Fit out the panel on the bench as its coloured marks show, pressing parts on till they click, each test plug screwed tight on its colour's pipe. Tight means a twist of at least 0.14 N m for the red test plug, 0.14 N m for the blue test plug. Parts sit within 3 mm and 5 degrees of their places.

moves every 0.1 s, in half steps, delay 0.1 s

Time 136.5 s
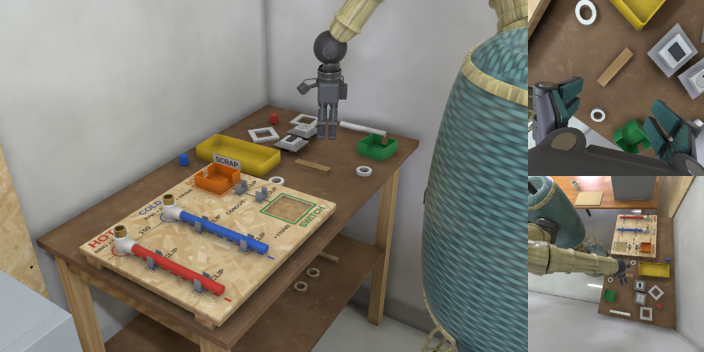C530 R543650582499600500518500598104e613495564

R589498543502536499500
R586498539502536499500
R589504540502536499500
R588512541500536497500
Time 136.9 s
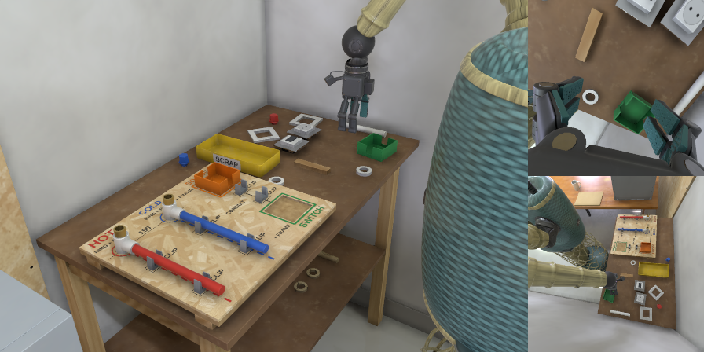C530 R565650592499600500548501588104e627492562

R578530538500534497500e518508512
R561556531502526499500
R541566520502516499500
R519556509502508499500
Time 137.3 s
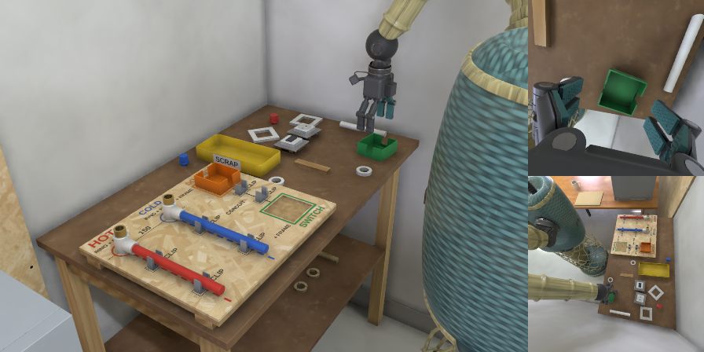C530 R579657599499600500565501576104e629495566

R504532502
R499510498
R499500498
hold
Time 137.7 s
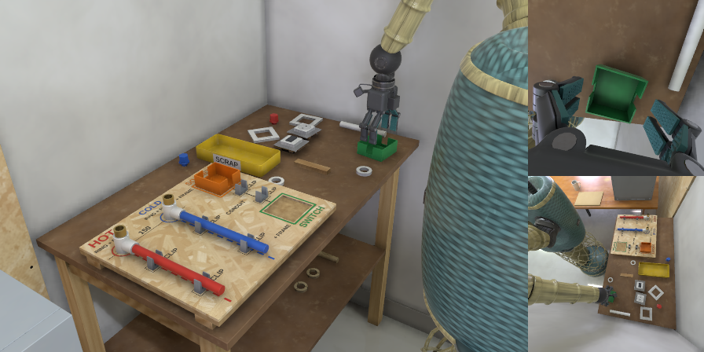C530 R581665600500600500568500573104e624499569

hold
R497520500
R494538499499502498500
R494544499
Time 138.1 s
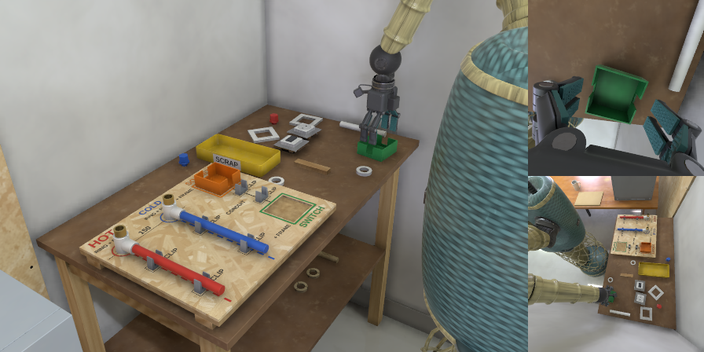C530 R581667600500600500568500574104e622500570

R497540500500500500500
R500522497
hold
hold
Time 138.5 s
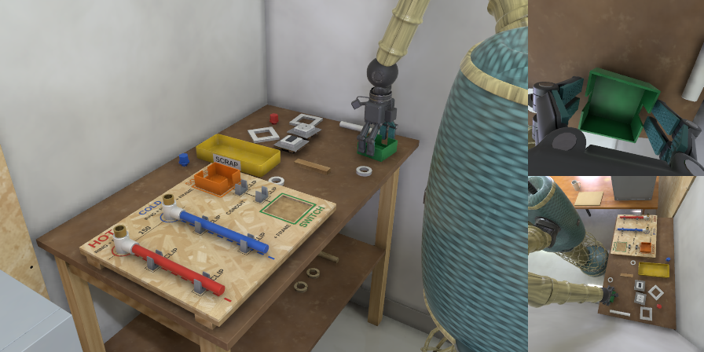C530 R581675600500600500568500573104e616505574

R500500500500500500474
hold
hold
hold
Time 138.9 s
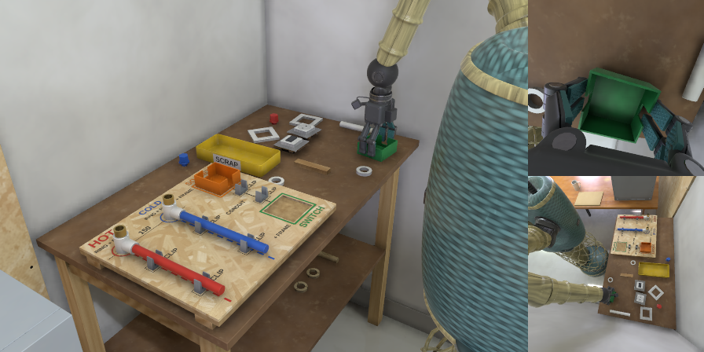C530 R581675601500600500568500573085e616505574

hold
hold
R499476498500500500490
R495450493500498500500
